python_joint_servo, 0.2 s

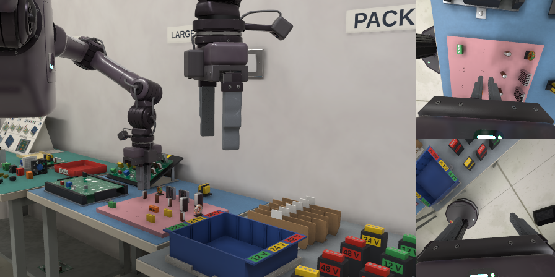R joints -4 126 0 114 -69 31 120, 389 -424 322, 0 0 -100, 0 -100 0, 110. L joints 77 67 -106 117 -66 -17 80, 353 278 65, 0 0 -100, 84 54 0, 12. Torso joints 808. Base. Camera 230 -999 409, 24 96 -16, 97 -24 0
right.servo_j([-0.065, 2.202, -0.008, 1.985, -1.211, 0.535, 2.103])
right.gripper.move(0.110)
left.servo_j([1.345, 1.174, -1.858, 2.047, -1.158, -0.304, 1.397])
left.gripper.move(0.012)
torso.move(0.808)
base.move(0.000, 0.000, 0.000)

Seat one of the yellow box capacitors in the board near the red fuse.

right.servo_j([-0.062, 2.201, -0.009, 1.985, -1.212, 0.535, 2.102])
left.servo_j([1.334, 0.963, -1.813, 1.962, -1.212, -0.292, 1.536])
left.gripper.move(0.024)
